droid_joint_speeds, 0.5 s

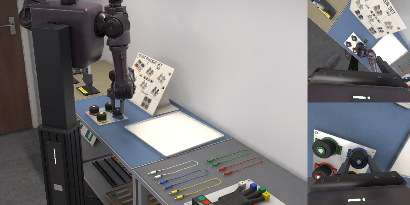R joints -2 5 -20 92 -62 -85 -82, 361 -79 52, 0 0 -100, -27 -96 0, 53. L joints 152 -5 -130 95 -36 58 -164, 440 -49 501, 0 0 -100, 0 -100 0, 110. Torso joints 857. Base. Camera -1547 -992 971, 87 32 -38, 34 -94 0

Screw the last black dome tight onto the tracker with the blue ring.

[-0.09, 0.00, -0.03, 0.05, 0.48, -0.01, 0.53, 0.60, -0.01, 0.00, -0.01, -0.01, 0.00, 0.00, 0.00, 0.00, 0.000, 0.000, 0.000, 0.000]
